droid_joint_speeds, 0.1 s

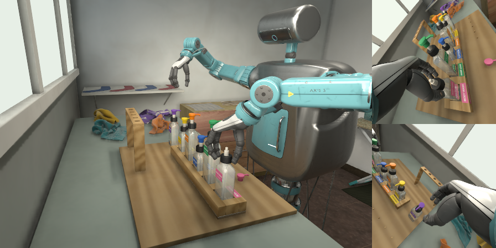R joints 126 90 -86 120 107 -79 20, 391 -342 312, -6 19 -98, 95 32 0, 44, tips 15 17 124, 24 77 125, 6 76 126. L joints 120 66 -112 122 99 -48 -4, 438 204 174, 0 0 -100, -55 83 0, 41, tips 15 -19 124, 24 -75 126, 6 -75 125. Torso joints 299. Base. Camera 749 745 447, -32 -90 -28, -94 33 2

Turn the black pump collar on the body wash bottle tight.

[0.00, 0.00, 0.00, -0.01, 0.00, 0.00, -0.01, 0.54, 0.000, 0.000, 0.000, 0.000, 0.000, 0.000, 0.000, 0.000, 0.000, 0.08, -0.10, -0.02, 0.52, -1.47, -0.51, 2.65, 0.57, 0.000, 0.000, 0.000, 0.000, 0.000, 0.000, 0.000, 0.000, 0.000, 0.000, 0.000, 0.000, 0.00]
